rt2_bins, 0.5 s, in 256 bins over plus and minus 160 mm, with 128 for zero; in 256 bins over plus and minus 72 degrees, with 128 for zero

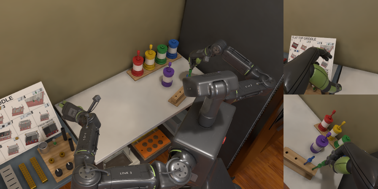R 233 -536 1029, 1 0 -100, 99 -12 1, 0, tips 16 56 119, 24 48 124, 6 49 123, -10 41 59, -21 41 53. L 606 91 1084, 39 -52 -76, -92 -25 -30, 80, tips 15 1 124, 23 -95 125, 6 -94 125, -10 -40 66, -22 -39 60. Base. Camera -28 694 2148, 28 -60 -75, -88 -48 5

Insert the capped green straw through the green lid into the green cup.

0 127 129 131 128 128 128 255 128 128 128 128 129 129 128 128 129 128 129 126 128 128 127 127 129 128 128 128 128 41 128 128 128 128 128 128 128 128 128 128 128 128 128 128 128 128 128 128
